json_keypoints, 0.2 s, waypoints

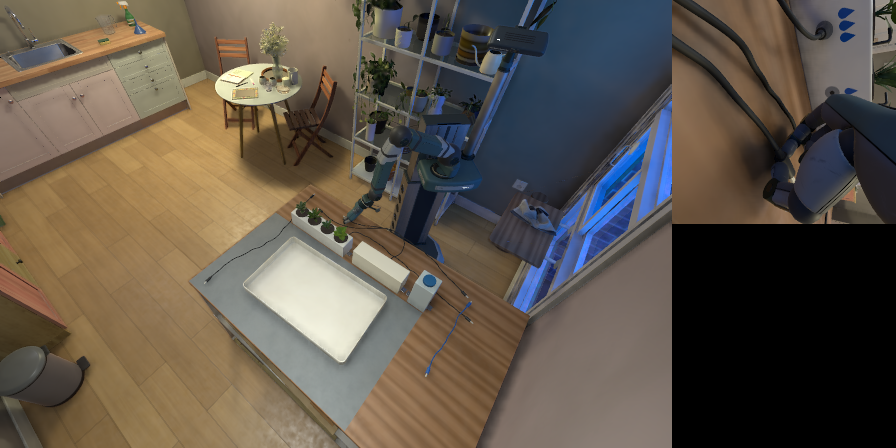R 149 -521 820, -37 -40 -83, 74 -67 -1, 2, tips 18 34 106, 18 58 107, 6 44 66. Base. Camera 1270 -690 2159, -63 6 -77, 8 100 2
{"arm": {"points": [194.4, -472.3, 920.2, 141.3, -513.4, 820.1, 157.6, -528.2, 820.0], "thumb": [17.8, 33.9, 105.8], "index": [18.4, 57.9, 107.4], "middle": [6.4, 44.0, 66.1]}, "base": [0.0, 0.0, 0.000]}

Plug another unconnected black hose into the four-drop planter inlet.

{"arm": {"points": [193.7, -472.2, 927.1, 141.1, -513.8, 827.0, 155.9, -527.2, 826.8], "thumb": [18.0, 40.3, 103.1], "index": [19.5, 50.1, 103.7], "middle": [6.4, 44.0, 63.1]}}
